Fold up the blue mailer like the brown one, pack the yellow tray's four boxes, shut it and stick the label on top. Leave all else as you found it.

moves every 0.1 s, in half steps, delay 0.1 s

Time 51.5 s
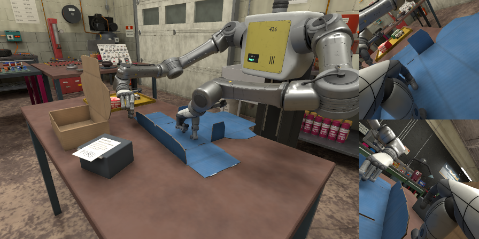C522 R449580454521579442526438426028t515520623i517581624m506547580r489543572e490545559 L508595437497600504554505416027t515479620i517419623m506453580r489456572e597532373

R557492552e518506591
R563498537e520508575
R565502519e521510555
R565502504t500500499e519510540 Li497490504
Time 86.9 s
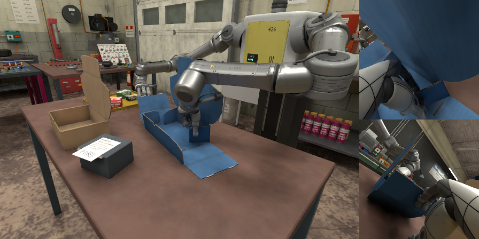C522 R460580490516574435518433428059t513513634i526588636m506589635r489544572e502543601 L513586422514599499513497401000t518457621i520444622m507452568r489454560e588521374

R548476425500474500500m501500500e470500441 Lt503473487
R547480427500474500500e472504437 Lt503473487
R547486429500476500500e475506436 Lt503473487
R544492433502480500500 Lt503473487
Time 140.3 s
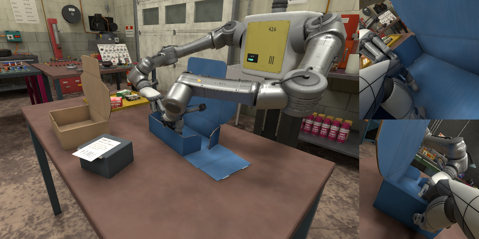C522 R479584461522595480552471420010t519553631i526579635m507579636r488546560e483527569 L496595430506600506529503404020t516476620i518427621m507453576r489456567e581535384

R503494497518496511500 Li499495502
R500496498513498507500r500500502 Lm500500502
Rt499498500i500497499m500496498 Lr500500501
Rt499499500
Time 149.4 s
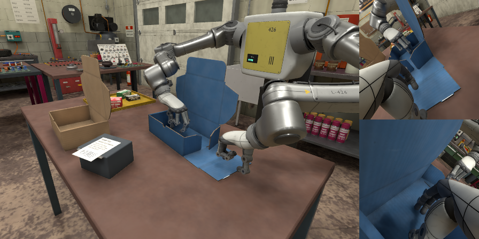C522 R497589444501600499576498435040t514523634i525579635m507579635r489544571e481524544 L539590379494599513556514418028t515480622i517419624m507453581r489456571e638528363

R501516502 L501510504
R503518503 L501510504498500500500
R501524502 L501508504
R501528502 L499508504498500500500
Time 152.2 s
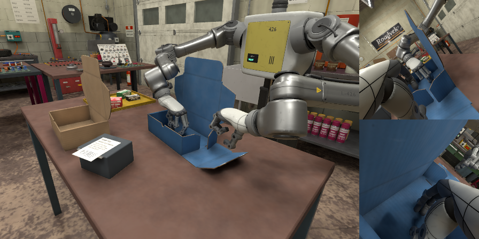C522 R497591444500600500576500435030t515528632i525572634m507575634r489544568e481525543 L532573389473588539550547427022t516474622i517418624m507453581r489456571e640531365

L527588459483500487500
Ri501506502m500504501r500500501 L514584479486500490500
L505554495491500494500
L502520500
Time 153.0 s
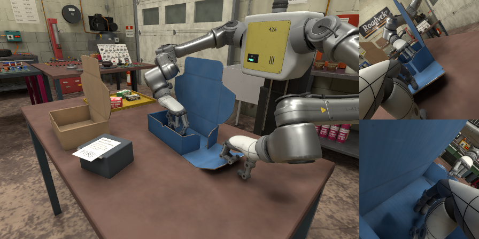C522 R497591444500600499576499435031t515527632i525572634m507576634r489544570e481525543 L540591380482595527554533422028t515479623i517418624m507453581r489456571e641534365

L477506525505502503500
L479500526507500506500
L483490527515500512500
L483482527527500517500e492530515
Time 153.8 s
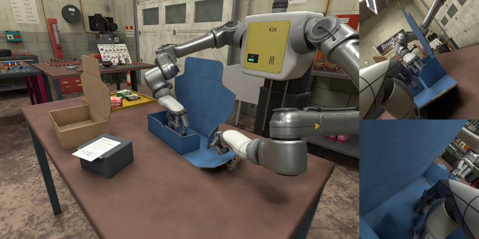C522 R497591444500600499576499435032t515527632i525572634m507576634r489544570e481525543 L532587390468581549545558433028t515480623i517418624m507453581r489456571e637543370

L484480521503500503500
L488470515493500496500t500499499
L490464514486500490500
L489460518484500490500
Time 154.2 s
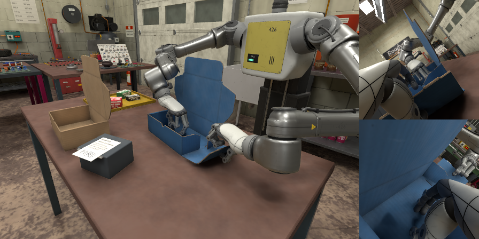C522 R497591444500600499576499435032t515527632i525572634m507576634r489544570e481525543 L529582394465578552543563435029t515481623i517418624m507453581r489456571e637544370

L484452523482500489500e490448475
L480450530483500487500e482442475
L474448539481500487500t501497500
L467452547481500487500t501496500
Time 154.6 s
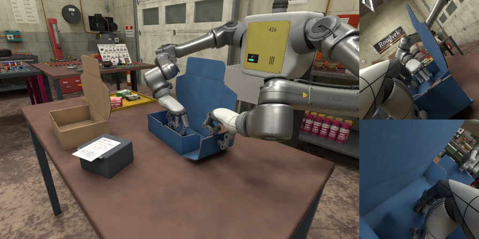C522 R497591444500600499576499435032t515527632i525572634m507576634r489544570e481525543 L526573398472586542548550428030t514482622i517418624m507453581r489456571e635534365

L463458557482500489500
L460466560486500490500t501495500
L458476562491500494500t500499500
L457484563498500500500t500501500
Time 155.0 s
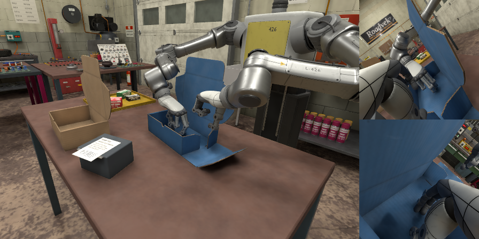C522 R497591444500600499576499435032t515527632i525572634m507577634r489544570e481525543 L519565409480593530552536423027t515478622i517418624m507453581r489456571e626525363

L458490560510500509500
L463496557523500516500e479544519
L468508546528498519500t500501500
L474518537526498519500
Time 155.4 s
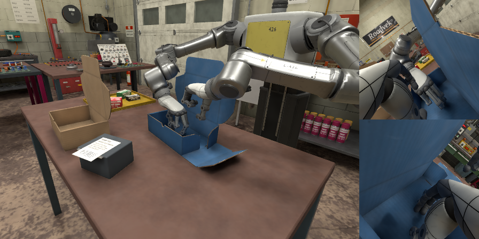C522 R497591444500600499576499435032t515527632i525572634m507577634r489544570e481525543 L510562422476590536550543425027t515479622i517418624m507453581r489456571e618529365

L481526528523500516500
L486530521521500514500
L490534514518500511500
L497530505514500510500
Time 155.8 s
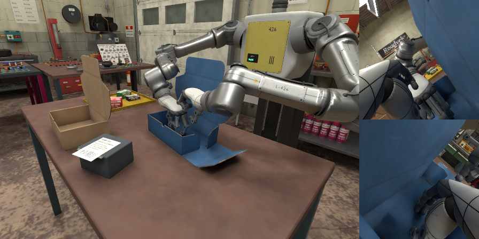C522 R497591444500600499576499435032t515527632i525572634m507577634r489544570e481525543 L506567428466579551544561434028t515480622i517418624m507453581r489456571e617543372

L507500489
L518468471
L527440451e526462471
L534428440e533454467
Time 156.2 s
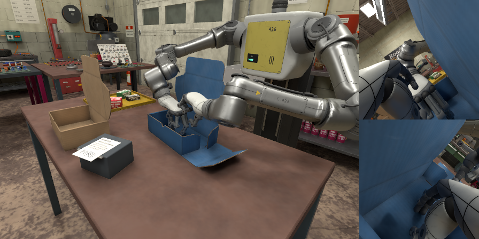C522 R497591444501600499576499435032t515527632i525572634m507577634r489544570e481525543 L507567427463574555542567438028t515480622i517418624m507453581r489456571e620547374

L540430430500496500500e543456470
L547446421500492500500e555464477
L553472414500486500500e570474485
L557494411502480500500e581482491
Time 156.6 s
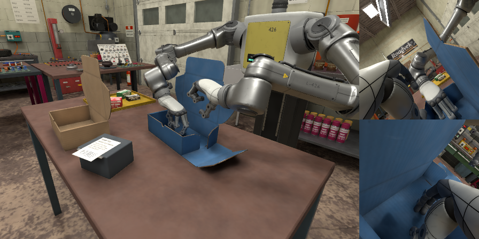C522 R497591444501600499576499435032t515527632i525572634m507577634r489544570e481525543 L515553412461575554543567439028t515480622i517418624m507453581r489456571e629538367

L558506409502476499500
L558510409500474498500
L555514411500476500500
L554518415500478500500e565490506
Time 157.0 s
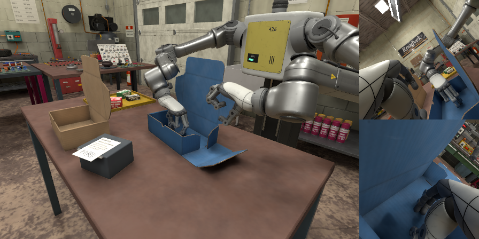C522 R497591444500600499576499435032t515527632i525572634m507577634r489544570e481525543 L527553393452574547553567448028t515480622i517418624m507453581r489456571e647534366

L545520427500482500500
L535518443498486500500
L518512468
L506504491500498498500
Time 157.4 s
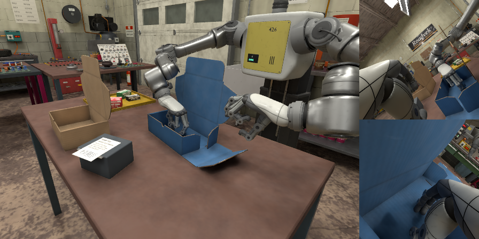C522 R497591444500600499576499435032t515527632i525572634m507577634r489544570e481525543 L537557376446574540559567456028t515480622i517418624m507453581r489456571e659533368

hold
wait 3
L498500501
hold
L498500501
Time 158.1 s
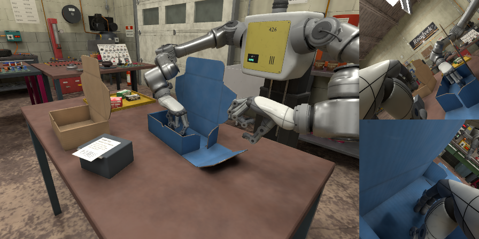C522 R497591444500600499576499435032t515527632i525572634m507577634r489544570e481525543 L538557375446574540560567456028t515480622i517418624m507453581r489456571e660533368

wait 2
L497504514499506498500t500497500i500504500
L494510525497514495500t501496500i501505500
L490514539496522493500t501496500
L490516547496528491500t501496500i501505500
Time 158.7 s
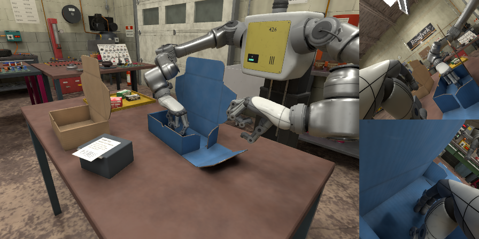C522 R497591444500600499576499435032t515527632i525572634m507577634r489544570e481525543 L537558378449576541559566453024t515478622i517421624m507453581r489456571e658534368

L489516551495530488500t501496500i500505500e449496489
L489518551495530488500t501496500i500505500
L489516551495530488500t501496500i500505500
L489518551497530489500t501496500i501505500
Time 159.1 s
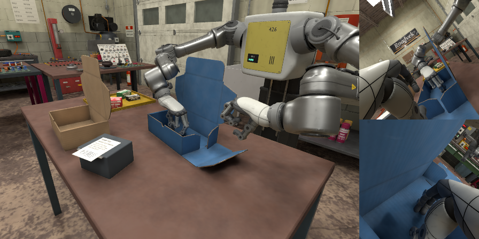C522 R497591444500600499576499435032t515527632i525572634m507577634r489544570e481525543 L536562388464580548552560439017t516473622i518427624m507453581r489456571e648534366

L489518551497530489500t501496500i501505500
L489520551495530488500t501496500i501505500
L490522549495530488500t501496500i500505500
L491528545494528490500t501496500i500505500
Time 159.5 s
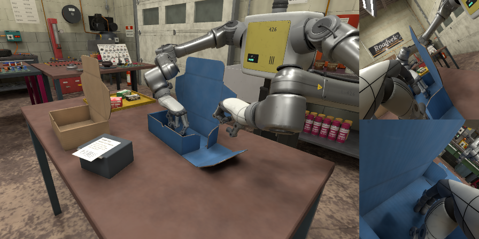C522 R497591444500600499576499435032t515527632i525572634m507577634r489544570e481525543 L535566399482584551542554427009t517468622i519433624m507453580r489456571e636536366

L491550537498520493500t501496500i500505500e454518511
L493568527499510496500t500496500
L497570514t500496501
L495556505t500500501
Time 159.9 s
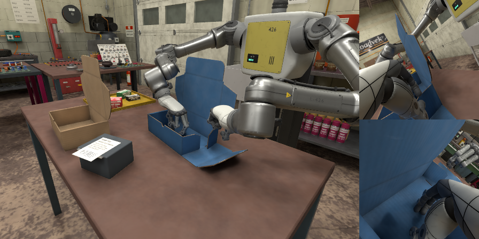C522 R497591444500600499576499435032t515527632i525572634m507577634r489544570e481525543 L533577406494586551533550420002t517463622i519438624m507453580r489456571e627539368

L478532505t500496499i501505498m500500499r500500499
L458510510t500498500i500501500m500500499r500501500
L447498522m500499500
L446496534m500500501
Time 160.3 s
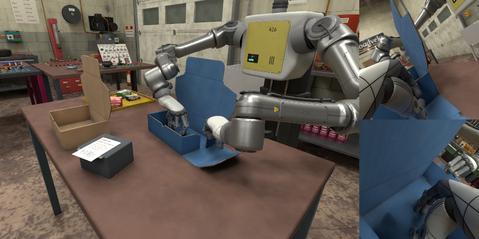C522 R497591444500600499576499435032t515527632i525572634m507577634r489544570e481525543 L529584408494586551533550420000t518460622i520441623m507453580r489456571e622544371

L455498546i500499500e460504513
L465500557e468504511
L480502563
L494502565
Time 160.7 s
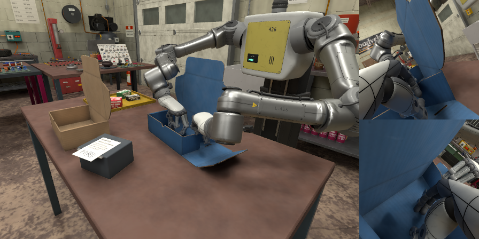C522 R497591444500600499576499435032t515527632i525572634m507577634r489544570e481525543 L520584417494586551533550420000t518460623i519440624m507453580r489457571e613545374

L506500559
L514502551
L517502539
L516502527
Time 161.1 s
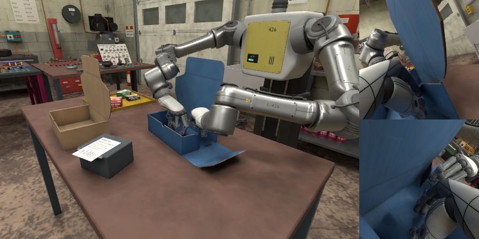C522 R497591444500600499576499435032t515527632i525572634m507577634r489544570e481525543 L520584429494586551534550420000t518460623i519440624m507453580r489457571e614548375

L509502515
Li499499501
L500500500
hold
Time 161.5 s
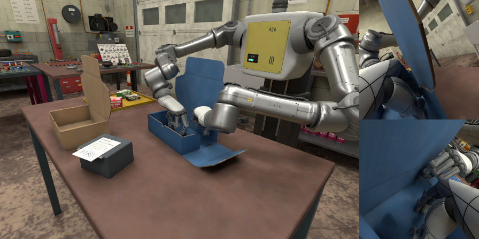C522 R497591444500600499576499435032t515527632i525572634m507577634r489544570e481525543 L522585433494586551534550420000t518460623i519439624m507453580r489457571e616549375

hold
L499500498
L487498478
L479494453
L487480429i500500499
L504462410e501462478
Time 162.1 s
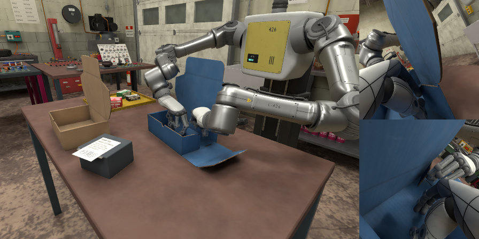C522 R497591444500600499576499435032t515527632i525572634m507577634r489544570e481525543 L520584428494586551534550420000t518460623i519439625m507453580r489457571e614548375

L525444409e520452468
L537436419500496502500
L541444420498484508500
L541460418499472512500
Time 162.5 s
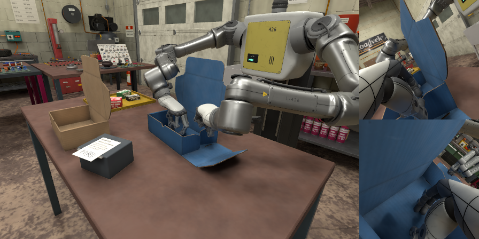C522 R497591444501600499576499435032t515527632i525572634m507577634r489544570e481525543 L524574410492586551534550421000t518460623i519439624m507453580r489457571e619539369

L540476413499466514500
L540490413500468515500e586490493
Re505510497 L539526419503478513500e561506503
L536560431506488510500
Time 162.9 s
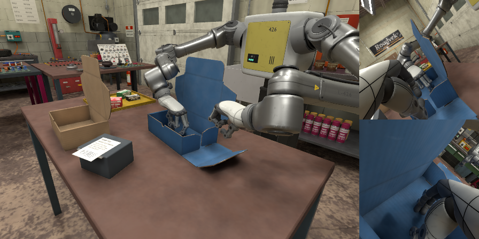C522 R497591444500600499576499435032t515527632i525572634m507577634r489544570e481525543 L532567392473584546545553429000t518460623i519439624m507453581r489457571e638536366

L529572450
L523562467506500501500
L512536485
L503514497500500500500
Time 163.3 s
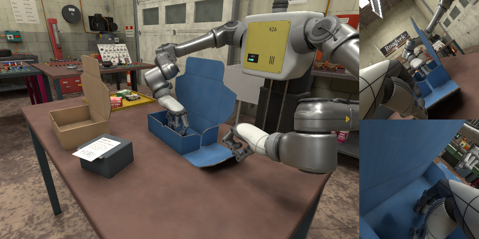C522 R497591444500600499576499435032t515527632i525572634m507577634r489544570e481525543 L538580380467581548546559433000t518460623i519439624m507453581r489457571e642541369

hold
hold
L498502501t500502499i500498500
L497504503t499505499i499495500
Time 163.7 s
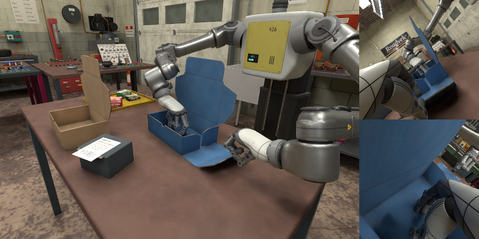C522 R497591444500600499576499435032t515527632i525572634m507577634r489544570e481525543 L539581379466581548546559434000t518460623i519439624m507453581r489457571e642542369

L497506505t499508500i499492500
L497506505t498510500i498490500
L497508505t498511500i499489500
L494508507t498512500i499489500
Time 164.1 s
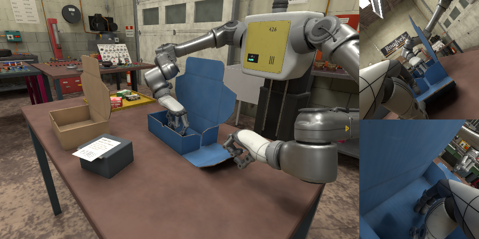C522 R497591444500600499576499435032t515527632i525572634m507577634r489544570e481525543 L538583380466581548546559433009t517467622i518431623m507453581r489457571e642543370

L494508507t499510500i499491500
L496508507t499506500
L497508505
L497508505
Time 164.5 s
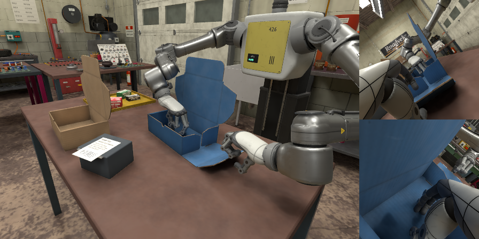C522 R497591444500600499576499435032t515527632i525572634m507577634r489544570e481525543 L538585381466581548546559434027t515479622i517419624m507453581r489457571e641544370

L497506505
L496506507500502500500
L484502521505502503500
L474500537513500507500e483520512
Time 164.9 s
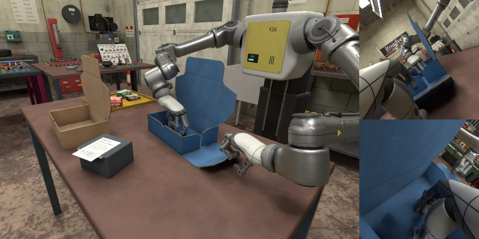C522 R497591444500600499576499435032t515527632i525572634m507577634r489544570e481525543 L537586382467581548546559433028t515480622i517419624m507453581r489457571e640545371

L471498542512500509500
L472498538509500506500
L475496535
L480494530498500500500
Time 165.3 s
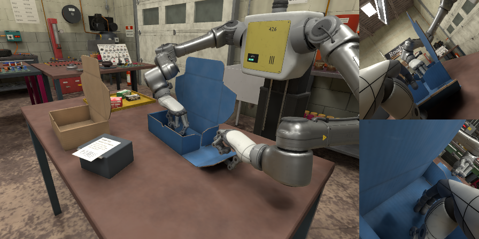C522 R497591444500600499576499435032t515527632i525572634m507577634r489544570e481524543 L531586389463575555542566438028t515480622i517419624m507453581r489457571e637549373

L486484523493500496500
L492472515489498493500
L491462512486498490500
L490458516484500490500t500499500e496456474
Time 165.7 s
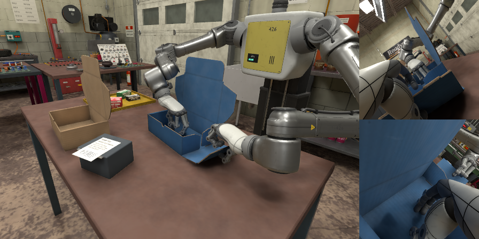C522 R497591444500600499576499435032t515527632i525572634m507577634r489544570e481524543 L528583394465578551544562435029t515481622i517419624m507453581r489457571e637548372

L484452523484500490500e488450472
L480450530483500487500t500498500
L474450539481500487500
L471454542481500487500t501497500r500499500
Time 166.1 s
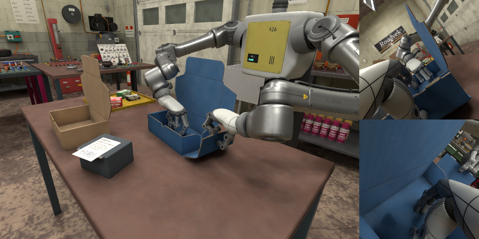C522 R497591444500600499576499435032t515527632i525572634m507577634r489544570e481525543 L526574398472586541549550429030t514482622i517419624m507453581r489457571e635538367

L478470530t501496500
L491488512497500497500
hold
Lt501497499
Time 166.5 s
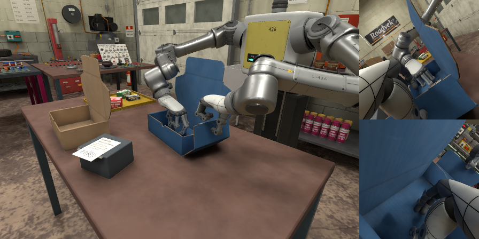C522 R497591444501600499576499435032t515527632i525572634m507577634r489544570e481525543 L522567403477591533552540425028t515480623i517419624m507453581r489456571e630531365

L497498505498500500500
L483488527495500497500
L467478549491500494500
L458478562491500496500
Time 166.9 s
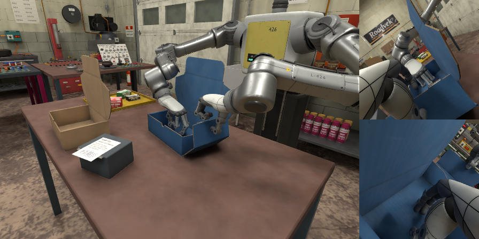C522 R497591444500600499576499435032t515527632i525572634m507577634r489544570e481525543 L521567405478592532552539424027t515479622i517419624m507453581r489456571e629531364

L455482565496500499500t500499500
L458490562511500507500
L461496556525500517500e476544523
L468508546528500519500
